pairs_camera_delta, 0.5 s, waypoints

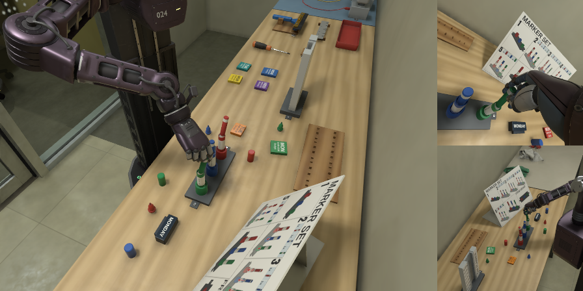R -49 32 707, 2 70 72, 67 52 -53, 0, tips 12 45 99, 25 56 106, 4 33 96, -9 36 47, -18 35 43. Base. Camera 695, 2 -69 -73

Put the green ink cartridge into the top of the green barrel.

position x=-12 y=+3 z=+8 rotation rx=-2.9 ry=+6.4 rz=-6.8 thumb thumb_x=+10 thumb_y=+34 thumb_z=-33 index index_x=-12 index_y=-38 index_z=-20 middle middle_x=-1 middle_y=-7 middle_z=-6 ring ring_x=+0 ring_y=+0 ring_z=+0 little little_x=+0 little_y=+0 little_z=+0 | base forward=+0 left=+0 turn_left=+0.0
